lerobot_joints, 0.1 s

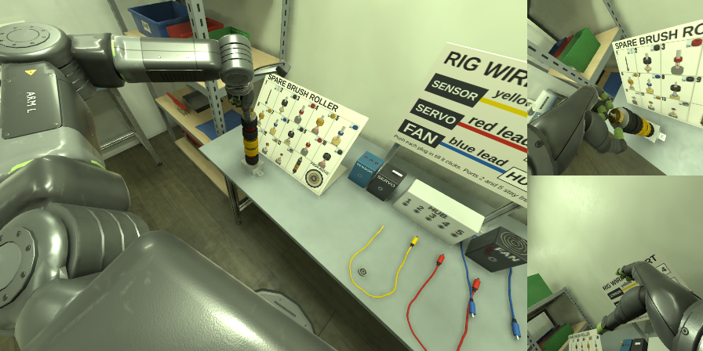R joints 153 25 145 128 112 96 85, 410 -297 438, 46 89 0, 82 -42 39, 96, tips 15 -12 123, 21 106 124, 4 106 125, -13 107 122, -28 104 102. L joints 115 63 -115 111 62 -80 87, 482 358 253, 0 -1 -100, -80 -60 1, 26, tips 17 -19 106, 17 -75 108, 7 -44 75, -9 -40 66, -21 -39 59. Torso joints 386. Base. Head 31 52. Camera 55 40 621, 53 32 -79, 52 -85 0
{"right_j1.pos": 152.8, "right_j2.pos": 24.8, "right_j3.pos": 144.7, "right_j4.pos": 128.4, "right_j5.pos": 111.9, "right_j6.pos": 95.9, "right_j7.pos": 85.0, "right_grip.pos": 100, "right_thumb_x.pos": 15.0, "right_thumb_y.pos": -12.0, "right_thumb_z.pos": 123.1, "right_index_x.pos": 21.1, "right_index_y.pos": 105.6, "right_index_z.pos": 124.2, "right_middle_x.pos": 4.0, "right_middle_y.pos": 106.2, "right_middle_z.pos": 125.3, "right_ring_x.pos": -12.5, "right_ring_y.pos": 106.7, "right_ring_z.pos": 121.6, "right_little_x.pos": -28.1, "right_little_y.pos": 104.4, "right_little_z.pos": 102.2, "left_j1.pos": 114.8, "left_j2.pos": 63.4, "left_j3.pos": -114.7, "left_j4.pos": 111.3, "left_j5.pos": 62.4, "left_j6.pos": -79.9, "left_j7.pos": 87.4, "left_grip.pos": 27, "left_thumb_x.pos": 16.7, "left_thumb_y.pos": -18.8, "left_thumb_z.pos": 106.4, "left_index_x.pos": 16.8, "left_index_y.pos": -75.0, "left_index_z.pos": 107.7, "left_middle_x.pos": 6.6, "left_middle_y.pos": -43.6, "left_middle_z.pos": 74.5, "left_ring_x.pos": -9.5, "left_ring_y.pos": -40.4, "left_ring_z.pos": 66.5, "left_little_x.pos": -21.0, "left_little_y.pos": -39.5, "left_little_z.pos": 59.5, "t1.pos": 385.9, "forward.pos": 0.0, "left.pos": 0.0, "turn_left.pos": 0.0, "pan.pos": 31.4, "tilt.pos": 51.7}

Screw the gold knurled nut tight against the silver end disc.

{"right_j1.pos": 152.8, "right_j2.pos": 24.8, "right_j3.pos": 144.7, "right_j4.pos": 128.4, "right_j5.pos": 111.9, "right_j6.pos": 95.9, "right_j7.pos": 85.0, "right_grip.pos": 100, "right_thumb_x.pos": 14.9, "right_thumb_y.pos": -11.9, "right_thumb_z.pos": 123.1, "right_index_x.pos": 21.1, "right_index_y.pos": 105.6, "right_index_z.pos": 124.3, "right_middle_x.pos": 3.9, "right_middle_y.pos": 106.2, "right_middle_z.pos": 125.3, "right_ring_x.pos": -12.6, "right_ring_y.pos": 106.7, "right_ring_z.pos": 121.6, "right_little_x.pos": -28.1, "right_little_y.pos": 104.3, "right_little_z.pos": 102.2, "left_j1.pos": 113.1, "left_j2.pos": 53.3, "left_j3.pos": -114.7, "left_j4.pos": 104.6, "left_j5.pos": 68.0, "left_j6.pos": -96.2, "left_j7.pos": 114.1, "left_grip.pos": 26, "left_thumb_x.pos": 16.4, "left_thumb_y.pos": -18.3, "left_thumb_z.pos": 106.9, "left_index_x.pos": 16.7, "left_index_y.pos": -75.0, "left_index_z.pos": 107.6, "left_middle_x.pos": 6.6, "left_middle_y.pos": -43.6, "left_middle_z.pos": 73.7, "left_ring_x.pos": -9.5, "left_ring_y.pos": -40.4, "left_ring_z.pos": 66.5, "left_little_x.pos": -20.8, "left_little_y.pos": -39.5, "left_little_z.pos": 59.6, "t1.pos": 386.4, "forward.pos": -0.1, "left.pos": 0.1, "turn_left.pos": 0.0, "pan.pos": 31.6, "tilt.pos": 51.6}
